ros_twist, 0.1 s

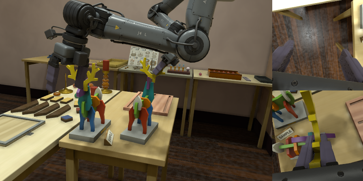R 222 -98 269, 61 -2 -79, -14 -99 -9, 15. L 424 400 284, 22 1 -98, -33 -94 -8, 94. Base. Camera 77 986 452, 21 -94 -25, -97 -23 6

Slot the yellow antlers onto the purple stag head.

right_twist: {linear: {x: 0.001, y: 0.004, z: -0.023}, angular: {x: 0.00, y: 0.00, z: 0.00}}
right_gripper: {position: 0.000}
left_twist: {linear: {x: 0.000, y: 0.000, z: 0.000}, angular: {x: 0.00, y: 0.00, z: 0.00}}
left_gripper: {position: 0.094}
cmd_vel: {linear: {x: 0.000, y: 0.000}, angular: {z: 0.00}}
